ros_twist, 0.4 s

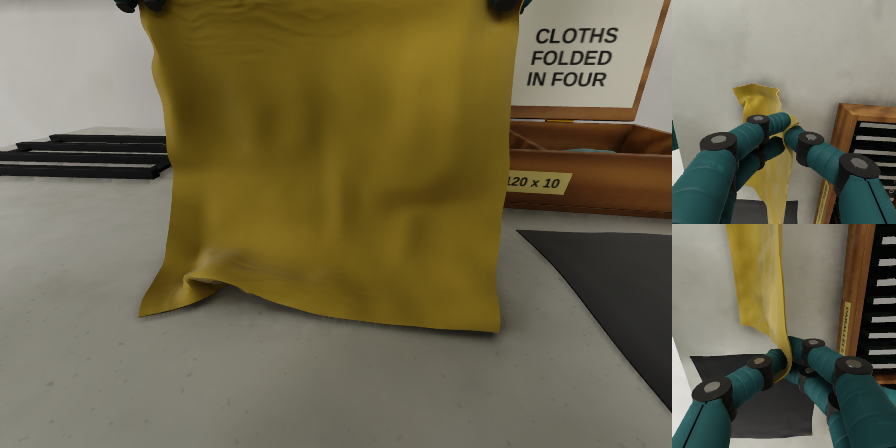R 416 -55 198, -1 0 -100, 100 0 -1, 0, tips 0 -6 146, 12 5 147, -12 3 148. L 412 175 202, 0 0 -100, 100 0 0, 0, tips 0 8 146, 12 -3 147, -12 -6 147. Base. Head 8 30. Camera 194 13 154, 86 12 -50, 14 -99 0

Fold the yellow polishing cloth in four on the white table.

right_twist: {linear: {x: 0.077, y: 0.002, z: -0.073}, angular: {x: 0.02, y: 0.01, z: 0.00}}
right_gripper: {position: 0.000}
right_thumb: {thumb_x: 0.000, thumb_y: 0.000, thumb_z: 0.000}
right_index: {index_x: 0.000, index_y: 0.000, index_z: 0.000}
right_middle: {middle_x: 0.000, middle_y: 0.000, middle_z: 0.000}
left_twist: {linear: {x: 0.079, y: 0.001, z: -0.075}, angular: {x: 0.00, y: 0.00, z: 0.00}}
left_gripper: {position: 0.000}
left_thumb: {thumb_x: 0.000, thumb_y: 0.000, thumb_z: 0.000}
left_index: {index_x: 0.000, index_y: 0.000, index_z: 0.000}
left_middle: {middle_x: 0.000, middle_y: 0.000, middle_z: 0.000}
cmd_vel: {linear: {x: 0.000, y: 0.000}, angular: {z: 0.000}}
head: {pan: 0.00, tilt: 0.00}
